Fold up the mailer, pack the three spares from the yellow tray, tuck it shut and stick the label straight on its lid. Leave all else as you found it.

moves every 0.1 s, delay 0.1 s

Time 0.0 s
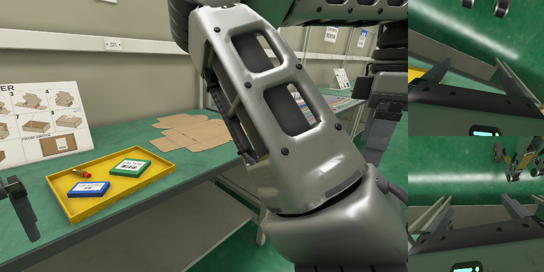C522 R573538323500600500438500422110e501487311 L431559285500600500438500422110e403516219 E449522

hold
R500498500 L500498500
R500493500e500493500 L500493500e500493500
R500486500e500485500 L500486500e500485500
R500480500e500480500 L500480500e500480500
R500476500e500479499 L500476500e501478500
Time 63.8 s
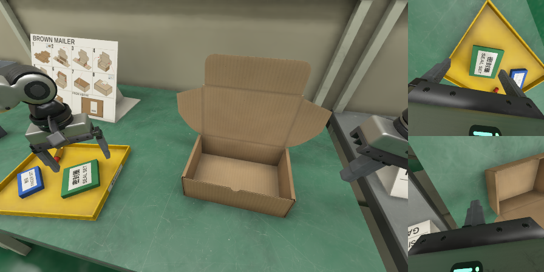C542 R571578305479597514405476522000e627528241 L418596328500600500409500459110e378533270 E511541

L490501500500497500500
hold
hold
hold
hold
L500513500
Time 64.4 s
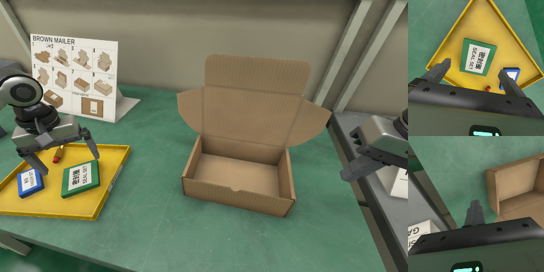C542 R571578305479597514405476522000e627528241 L413596328500600500411500455110e376534266 E512541

L500525501
R500500500 L500529501
L500527500
L500521500
L500515500
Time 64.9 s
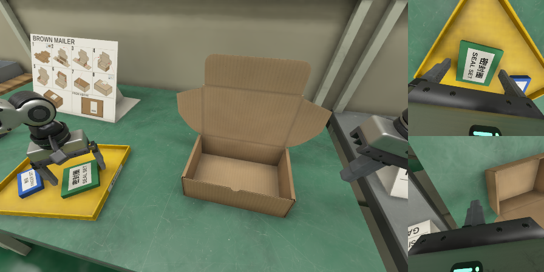C542 R571578305479597514405476522000e627528241 L413609328500600499411500455110e377535268 E511541

hold
L500502500
hold
hold
L500500500500500500460
L500500500500500500460
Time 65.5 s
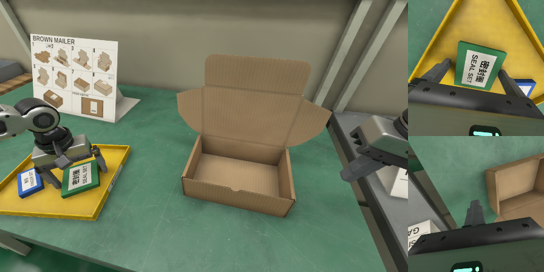C542 R571578305479597514405476522000e627528241 L413612328500600500411500455098e378536269 E511541

L500500500500500500460
L500500500501500500490
L500500500501500500490
L500500500500500500490
hold
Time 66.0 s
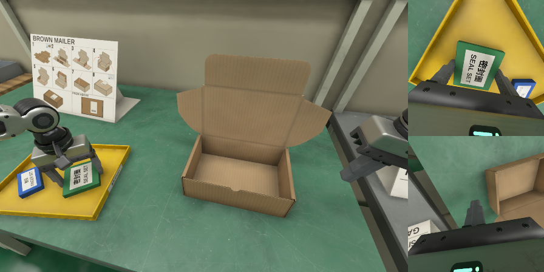C542 R571578305479597514405476522000e627528241 L413612328500600500411500455087e377536269 E511541

hold
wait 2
L507480500500501500500
L517462501500504500500e500493503
Re499498500 L532466503500508500500e506491515
L545480504500512500500
